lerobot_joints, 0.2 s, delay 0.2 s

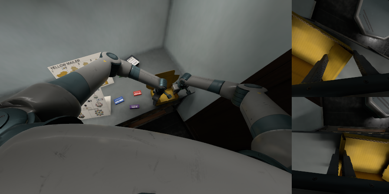R joints 57 27 -98 73 62 -55 -151, 620 -176 28, 10 5 -99, -46 89 0, 9. L joints 64 7 -115 81 64 -62 -25, 508 -17 48, 2 3 -100, -93 37 -1, 78. Torso joints 930. Base. Camera 118 9 874, 44 8 -90, 18 -98 0
{"right_j1.pos": 56.9, "right_j2.pos": 26.9, "right_j3.pos": -98.2, "right_j4.pos": 72.7, "right_j5.pos": 62.2, "right_j6.pos": -54.6, "right_j7.pos": -151.2, "right_grip.pos": 7, "left_j1.pos": 64.3, "left_j2.pos": 6.7, "left_j3.pos": -115.3, "left_j4.pos": 80.7, "left_j5.pos": 64.0, "left_j6.pos": -61.9, "left_j7.pos": -24.7, "left_grip.pos": 61, "t1.pos": 929.9, "forward.pos": 0.0, "left.pos": 0.0, "turn_left.pos": 0.0}

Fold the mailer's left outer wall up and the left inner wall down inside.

{"right_j1.pos": 56.9, "right_j2.pos": 26.8, "right_j3.pos": -98.3, "right_j4.pos": 72.5, "right_j5.pos": 62.6, "right_j6.pos": -54.7, "right_j7.pos": -152.0, "right_grip.pos": 0, "left_j1.pos": 66.3, "left_j2.pos": 6.8, "left_j3.pos": -121.7, "left_j4.pos": 81.7, "left_j5.pos": 62.6, "left_j6.pos": -58.8, "left_j7.pos": -44.5, "left_grip.pos": 61, "t1.pos": 930.5, "forward.pos": 0.0, "left.pos": 0.1, "turn_left.pos": 0.0}
